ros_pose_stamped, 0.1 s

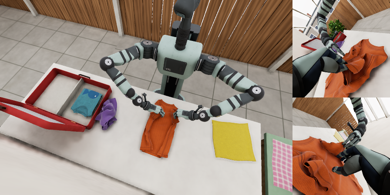R 387 -8 73, -2 36 -93, -4 93 36, 32, tips 11 17 105, 20 61 109, 1 63 108, -12 63 104. L 374 106 95, 0 -34 -94, -1 94 -34, 0, tips 12 -31 106, 18 -40 105, 3 -39 106, -11 -38 102. Base. Camera 826 46 1082, -46 -16 -87, -33 94 0
right_pose: {position: {x: 0.3871, y: -0.0078, z: 0.0734}, orientation: {x: 0.024, y: -0.982, z: -0.185, w: 0.004}}
right_gripper: {position: 0.0319}
right_thumb: {thumb_x: 0.0111, thumb_y: 0.0175, thumb_z: 0.1050}
right_index: {index_x: 0.0203, index_y: 0.0606, index_z: 0.1085}
right_middle: {middle_x: 0.0015, middle_y: 0.0633, middle_z: 0.1077}
right_ring: {ring_x: -0.0115, ring_y: 0.0626, ring_z: 0.1035}
left_pose: {position: {x: 0.3737, y: 0.1056, z: 0.0950}, orientation: {x: -0.004, y: 0.985, z: -0.175, w: 0.001}}
left_gripper: {position: 0.0000}
left_thumb: {thumb_x: 0.0123, thumb_y: -0.0306, thumb_z: 0.1059}
left_index: {index_x: 0.0176, index_y: -0.0398, index_z: 0.1047}
left_middle: {middle_x: 0.0027, middle_y: -0.0394, middle_z: 0.1056}
left_ring: {ring_x: -0.0106, ring_y: -0.0381, ring_z: 0.1021}
base: {forward: 0.0000, left: 0.0000, turn_left: 0.000}

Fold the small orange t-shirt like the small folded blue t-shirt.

right_pose: {position: {x: 0.3817, y: -0.0287, z: 0.0820}, orientation: {x: 0.023, y: -0.980, z: -0.197, w: 0.005}}
right_gripper: {position: 0.0543}
right_thumb: {thumb_x: 0.0121, thumb_y: 0.0058, thumb_z: 0.1041}
right_index: {index_x: 0.0195, index_y: 0.0728, index_z: 0.1065}
right_middle: {middle_x: 0.0028, middle_y: 0.0718, middle_z: 0.1059}
right_ring: {ring_x: -0.0105, ring_y: 0.0703, ring_z: 0.1024}
left_thumb: {thumb_x: 0.0126, thumb_y: -0.0386, thumb_z: 0.1038}
left_index: {index_x: 0.0168, index_y: -0.0359, index_z: 0.1027}
left_middle: {middle_x: 0.0036, middle_y: -0.0368, middle_z: 0.1038}
left_ring: {ring_x: -0.0104, ring_y: -0.0388, ring_z: 0.1022}
base: {forward: -0.0001, left: 0.0000, turn_left: 0.000}
